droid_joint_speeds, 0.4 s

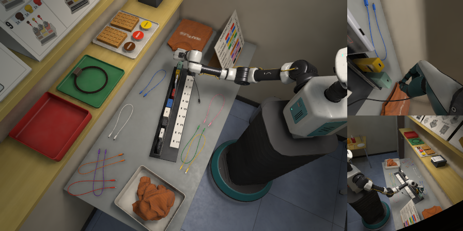R joints 33 29 60 -13 -59 -1, 544 -609 166, -17 -58 -80, 96 -29 1, 0, tips 16 38 124, 16 55 125, 7 45 63, -10 43 56, -22 42 51. Torso joints 441. Base. Camera 694 425 1352, -5 -45 -89, -100 8 2

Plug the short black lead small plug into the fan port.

[-0.01, -0.01, -0.01, -0.03, 0.03, 0.01, 1.00, -0.001, -0.014, 0.006, -0.002, 0.014, 0.005, 0.000, -0.001, 0.003, 0.000, 0.000, 0.000, 0.000, 0.000, 0.000, 0.000, 0.000, 0.000, 0.000]
